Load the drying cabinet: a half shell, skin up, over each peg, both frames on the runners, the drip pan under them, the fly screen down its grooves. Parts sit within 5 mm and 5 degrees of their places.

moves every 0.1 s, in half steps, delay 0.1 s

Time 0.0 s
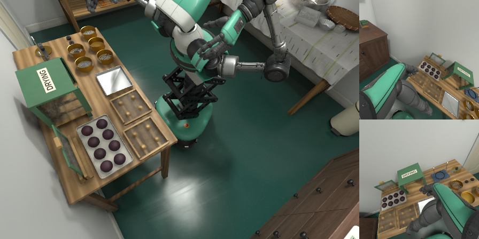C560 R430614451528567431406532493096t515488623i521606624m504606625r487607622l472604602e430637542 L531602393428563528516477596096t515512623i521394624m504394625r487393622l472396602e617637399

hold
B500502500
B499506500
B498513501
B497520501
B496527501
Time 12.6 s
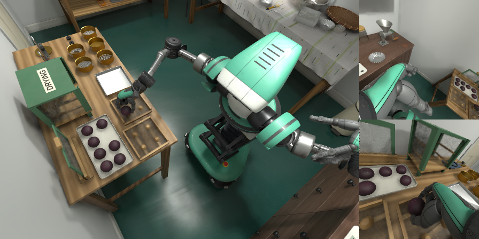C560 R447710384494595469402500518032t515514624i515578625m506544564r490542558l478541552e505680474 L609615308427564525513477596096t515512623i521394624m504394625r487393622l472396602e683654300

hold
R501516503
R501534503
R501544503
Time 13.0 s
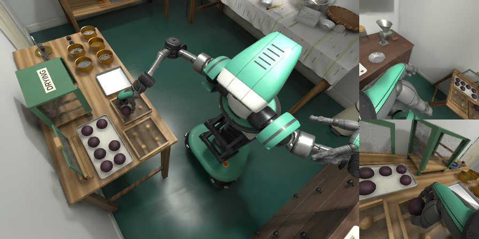C560 R447712385494595469402500518032t515514624i515578625m506544564r490542558l478541552e505680475 L609616308427564525513477596096t515512623i521394624m504394625r487393622l472396602e683654300

R500538500
R500524500
hold
hold
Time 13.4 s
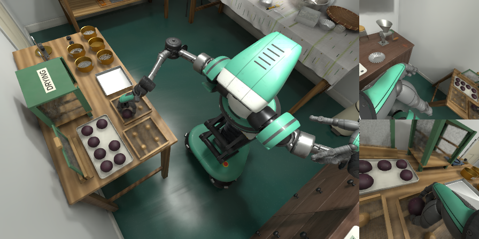C560 R447718385494595469402500518032t515514624i515578625m506544564r490542558l478541552e506681475 L609616308427564525513477596096t515512623i521394624m504394625r487393622l472396602e683654300

R502500501
hold
Rt500504500i500496500
Rt500501500i500499500
Rt500499500i500501500
Rt500498500i500502500
Rt500498500i500502500
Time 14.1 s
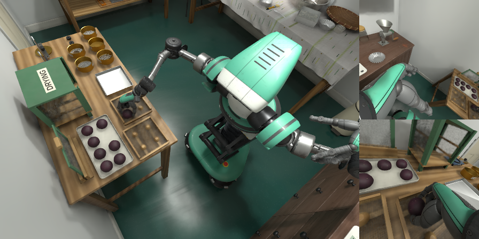C560 R447719385494595469402500518035t515512624i515580626m506544564r490542558l478541552e506681475 L609616308427564525513477596096t515512623i521394624m504394625r487393622l472396602e683654300

Rt500498500i500502500
Rt500499500i500502500m500500502r500500502l500500502
Rm500499506r501498503l500498504
R500486500m500500506r500499506l500499503
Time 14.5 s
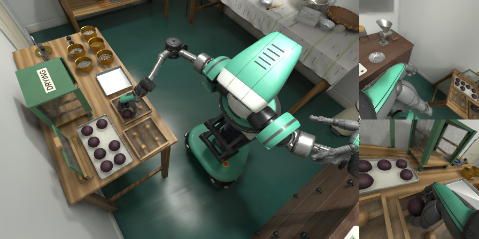C560 R447718385494595469402500518037t515511624i515582626m506543568r490541560l478540555e506681475 L609616308427564525513476596096t515512623i521394624m504394625r487393622l472396602e683654300

R500464500m500500506l501498504
R491444495m500500504r500500504
R475438487m500500503l501499503
R450452474m500500502r500500502e470490458
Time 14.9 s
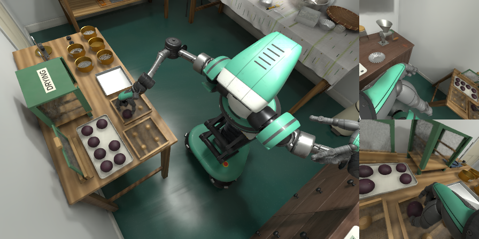C560 R445709384494595469402500518037t515511624i515582626m506543573r490540565l479539558e504680473 L609615308427564525513477596096t515512623i521394624m504394625r487393622l472396602e683654300

R421478460e461494440
R403500450l500500501e457498426
R398508446
R405508451499500502500
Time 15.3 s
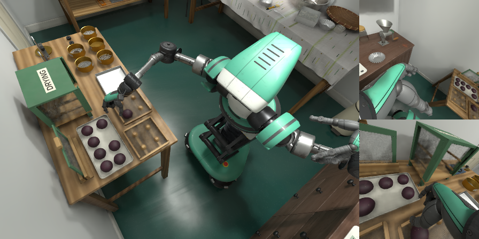C560 R428707375495595469402501518037t515511624i515582626m506544574r490540566l478539559e496679459 L608616308427564525513476596096t515512623i521394624m504394625r487393622l472396602e683654300

R417506457
R443504470
R472502484
hold
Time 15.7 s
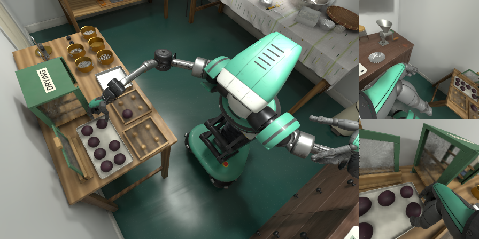C560 R416708368495595469402501518037t515511624i515582626m506544574r490540566l478539559e492680447 L608616308427564525513476596096t515512623i521394624m504394625r487393622l472396602e683654300

hold
hold
R501518503t499499500i500502500
R501536503
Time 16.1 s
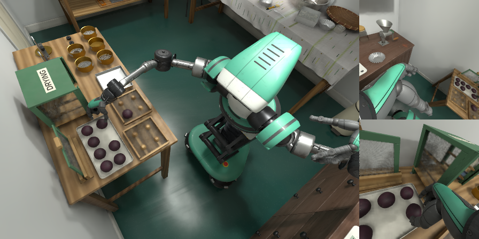C560 R416709368494595469402500518037t515511624i515582626m506544574r490540566l478539559e492680448 L609616308427564525513476596096t515512623i521394624m504394625r487393622l472396602e683654300

R503546503t500499500
R504544501
R501540503
R499534502
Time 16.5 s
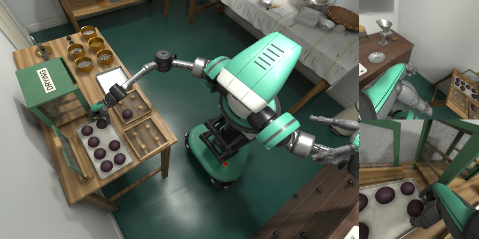C560 R416719368494595469402500518039t515510624i515584626m506544574r490540566l478539559e493683449 L609616308427564525513476596096t515512623i521394624m504394625r487393622l472396602e683654300

R500520500
hold
Ri500501500
hold
Rt499499501
Rt499505501i500495500
